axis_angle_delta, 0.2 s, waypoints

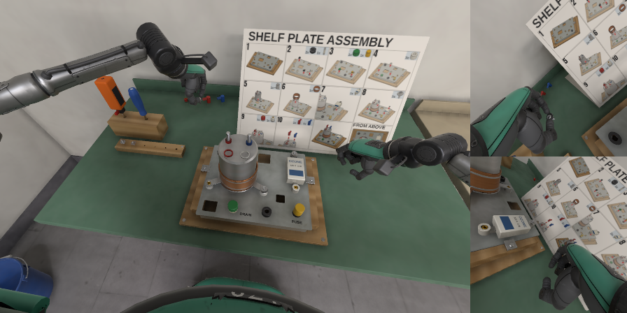R 479 -263 75, 0 0 -100, 85 53 0, 10, tips 18 29 107, 17 65 108, 6 44 74, -10 40 66, -22 39 59. L 590 194 193, 0 0 -100, -99 14 0, 4, tips 18 -33 107, 18 -59 108, 6 -43 67, -10 -41 61, -21 -40 55. Base. Head 8 48. Camera 105 11 557, 61 9 -78, 14 -99 -1

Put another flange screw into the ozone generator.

right position: 0.0 0.0 0.0; gripper: 1.1; thumb: 0.0 0.0 0.0; index: 0.0 -0.1 0.0; middle: 0.0 0.0 0.0; ring: 0.0 0.0 0.0; little: 0.1 0.1 -0.1
left position: -1.1 -5.1 0.1; rotation: -0.05 -0.01 -1.00 9.0; gripper: 0.0; thumb: 0.0 -0.4 -0.2; index: 0.1 0.5 -0.2; middle: 0.0 0.0 0.0; ring: 0.0 0.0 0.1; little: 0.0 0.0 0.1
base: 0.0 0.0 0.0
